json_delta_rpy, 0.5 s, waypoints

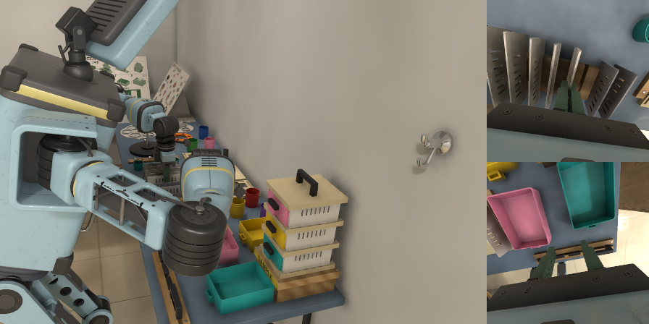R 345 -231 143, -1 0 -100, 0 -100 0, 48. L 353 301 55, -1 1 -100, -1 -100 -1, 4. Base. Camera 97 -1061 738, 35 85 -40, 93 -36 6

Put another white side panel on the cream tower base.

{"left": {"position": {"x": 5.8, "y": -35.2, "z": 67.4}, "rotation": {"roll": 0.0, "pitch": -0.1, "yaw": 0.0}, "grip": 0.00}}
